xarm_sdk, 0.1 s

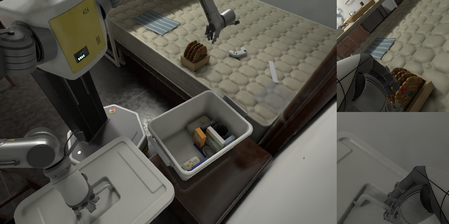R 415 -441 350, 0 0 -100, 89 -46 0, 3, tips 17 40 134, 26 58 136, 7 59 135, -11 47 60. L 486 677 265, -2 2 -100, 70 -72 -3, 23, tips 15 -31 134, 26 -71 135, 7 -71 135, -11 -44 71. Base. Camera 689 -494 993, -24 56 -79, 91 41 1
right.set_servo_cartesian([415.0, -441.2, 350.4, 180.0, 0.1, 62.9])
right.set_gripper_position(25)
right.move_thumb(16.7, 39.5, 134.4)
right.move_index(25.8, 58.1, 135.5)
right.move_middle(7.1, 59.4, 134.9)
right.move_ring(-10.7, 46.9, 60.3)
left.set_servo_cartesian([485.5, 677.2, 265.5, -178.4, 0.1, 44.2])
left.set_gripper_position(192)
left.move_thumb(15.3, -31.0, 134.1)
left.move_index(25.9, -70.5, 135.4)
left.move_middle(6.7, -70.7, 135.2)
left.move_ring(-11.1, -43.5, 71.0)
base.move(0.0, 0.0, 0.0)

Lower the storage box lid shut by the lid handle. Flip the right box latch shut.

right.set_servo_cartesian([418.6, -412.2, 350.4, 180.9, 0.1, 62.3])
right.set_gripper_position(0)
right.move_thumb(11.7, 58.4, 127.4)
right.move_index(23.3, 47.5, 131.3)
right.move_middle(6.2, 52.7, 131.7)
right.move_ring(-10.7, 47.0, 60.3)
left.set_servo_cartesian([517.2, 652.4, 277.6, -178.9, 0.2, 34.2])
left.set_gripper_position(191)
left.move_thumb(15.7, -31.0, 133.7)
left.move_middle(6.8, -71.4, 135.2)
left.move_ring(-11.1, -43.7, 70.7)
base.move(-0.1, 0.0, 0.0)
